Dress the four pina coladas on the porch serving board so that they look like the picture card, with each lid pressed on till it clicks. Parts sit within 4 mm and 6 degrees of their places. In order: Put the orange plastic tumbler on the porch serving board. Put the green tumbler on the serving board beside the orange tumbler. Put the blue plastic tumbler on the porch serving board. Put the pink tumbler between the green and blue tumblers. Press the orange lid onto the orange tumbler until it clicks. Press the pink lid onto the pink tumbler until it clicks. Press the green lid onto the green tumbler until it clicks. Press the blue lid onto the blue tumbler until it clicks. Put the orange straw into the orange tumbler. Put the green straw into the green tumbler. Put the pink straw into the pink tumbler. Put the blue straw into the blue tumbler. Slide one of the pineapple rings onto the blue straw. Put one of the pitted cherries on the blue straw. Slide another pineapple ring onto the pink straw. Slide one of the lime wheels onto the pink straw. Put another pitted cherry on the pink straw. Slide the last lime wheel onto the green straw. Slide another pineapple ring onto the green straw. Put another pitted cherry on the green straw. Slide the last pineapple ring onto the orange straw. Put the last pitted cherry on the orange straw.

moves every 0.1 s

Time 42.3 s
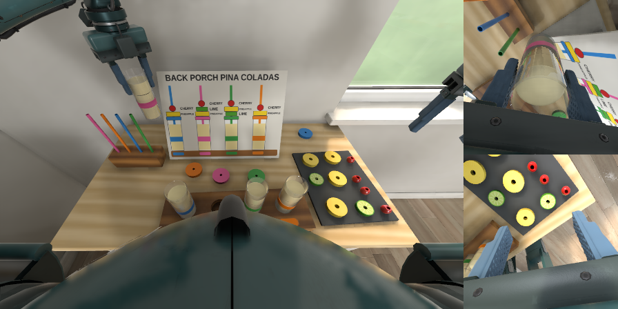C549 R605552309500600500591500458072e636531249 L443552352499600500570500571052e398516294 E500550

L546512475500500500500
L546512473
L545512472
L545512470
L543512469
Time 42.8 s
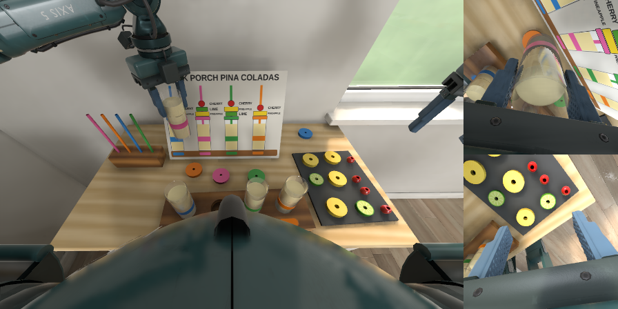C549 R605552309500600500591500458072e636531248 L467559336500600500570500571052e403516298 E500550

L542511468e517495509
L541511467
L540511466
L540511465
L539512464
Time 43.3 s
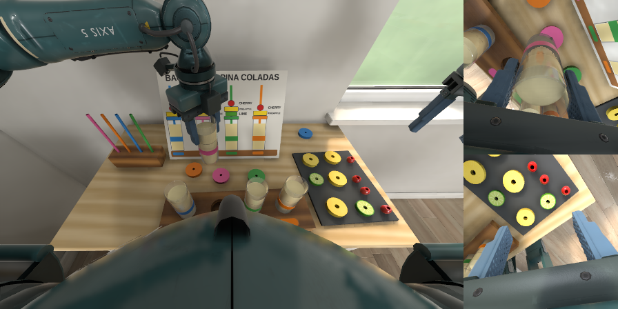C549 R605552309500600500591500458072e636531249 L489566318500600500570500571052e414514303 E500550

L538516464
L532522469
L525529476500500500500
R500500500 L516528484
L507521493
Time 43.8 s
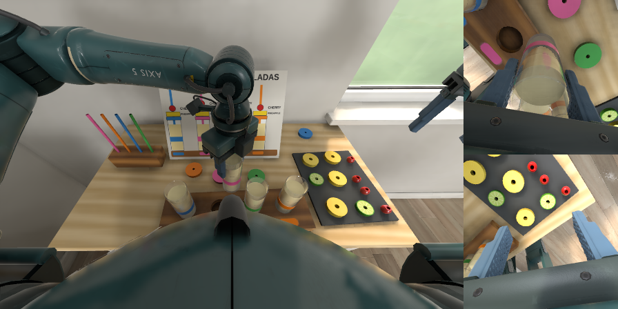C549 R605552309500600500591500458072e636531249 L503579305499600500570501571052e427518309 E500550

L502512498
L500505500
hold
L500499500
hold
L498499497
